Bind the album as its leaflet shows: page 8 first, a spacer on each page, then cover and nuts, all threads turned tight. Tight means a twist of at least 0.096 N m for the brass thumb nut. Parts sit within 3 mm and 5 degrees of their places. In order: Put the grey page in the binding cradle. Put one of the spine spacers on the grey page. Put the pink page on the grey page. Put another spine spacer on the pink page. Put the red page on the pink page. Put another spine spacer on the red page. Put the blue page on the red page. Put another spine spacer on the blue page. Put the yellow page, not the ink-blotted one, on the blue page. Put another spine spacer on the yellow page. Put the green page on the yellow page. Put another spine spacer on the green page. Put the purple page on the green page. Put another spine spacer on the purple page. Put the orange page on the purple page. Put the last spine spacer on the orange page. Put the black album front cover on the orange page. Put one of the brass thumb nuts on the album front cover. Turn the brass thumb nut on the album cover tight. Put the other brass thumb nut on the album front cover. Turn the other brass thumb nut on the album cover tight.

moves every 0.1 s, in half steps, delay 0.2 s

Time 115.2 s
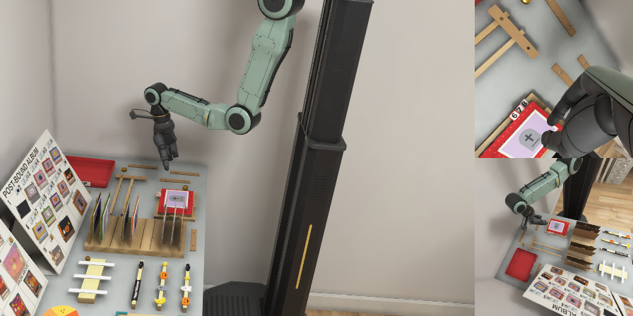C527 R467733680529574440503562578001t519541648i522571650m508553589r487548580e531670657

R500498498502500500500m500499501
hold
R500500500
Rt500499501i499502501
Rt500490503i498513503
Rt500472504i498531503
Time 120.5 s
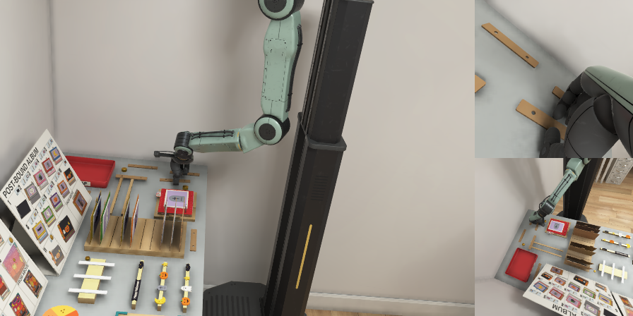C527 R475767707500600500493500600005t522539629i524574631m508552590r487548580e553671648

Rt500501498i500498498m500500498r500500498
R500500500t501504497i501497498m500500496r500500496
hold
Rt501506498i501495499m500500496r500500496
Ri500494498m500500496r500500497
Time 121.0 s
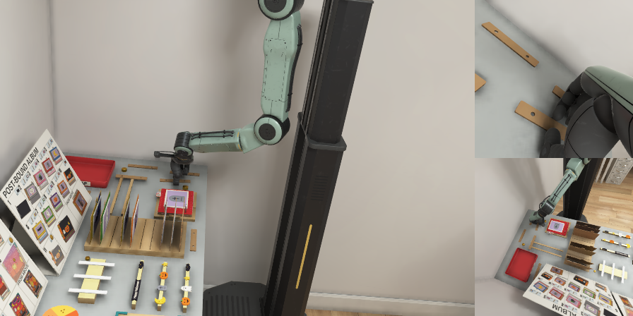C527 R475767707500600500493500600005t522538628i525572630m508553587r487548577e553671648

Rm500500496r500500497
Rt501506498m500500496r500501497
R500490500m500500496r500501497
R500478500
R493460494500494500500m500500497r500501497
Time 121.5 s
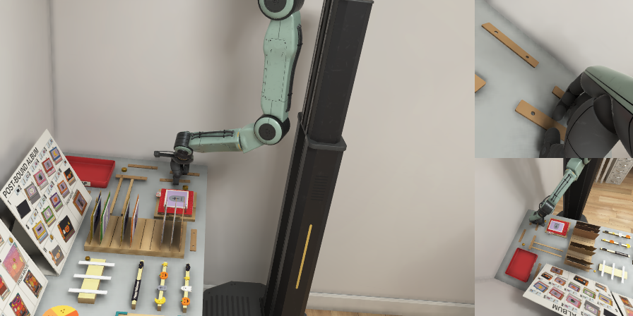C527 R475766707500600500493500600005t523538629i524572631m508553580r487549571e553671648

R481446487500484500500
R459458473502468500500m500501498r500501498
R442480461502452500500
R433492454501442502500m500501499r500501499
R431492454501440504500
